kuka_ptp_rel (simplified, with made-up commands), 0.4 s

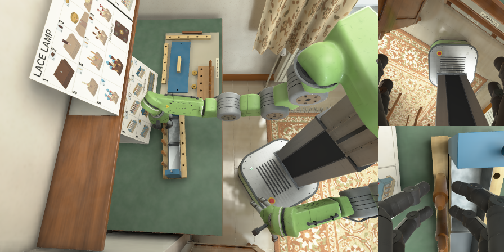R joints 31 22 42 38 136 126 -50, 563 -478 89, 1 0 -100, -90 43 -1, 26, tips 18 -21 147, 18 21 147, -18 19 147, -18 -19 147. L joints -16 -56 95 79 104 165 -150, 373 118 176, 0 0 -100, 0 -100 0, 126, tips 18 74 147, 18 -74 147, -18 -74 147, -18 74 147. Torso joints 749. Base. Camera 559 -8 1213, -9 -33 -94, -88 46 -8

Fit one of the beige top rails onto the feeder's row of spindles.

R: PTP_REL {A1 0.11, A2 -0.43, A3 4.38, A4 -0.92, A5 -3.17, A6 4.99, A7 -3.25}
R: GRIP(24.6)
R: SET_thumb({thumb_x 0.0, thumb_y 0.8, thumb_z -1.0})
L: PTP_REL {A1 0.01, A2 -0.04, A3 -0.01, A4 0.06, A5 0.01, A6 0.00, A7 0.00}
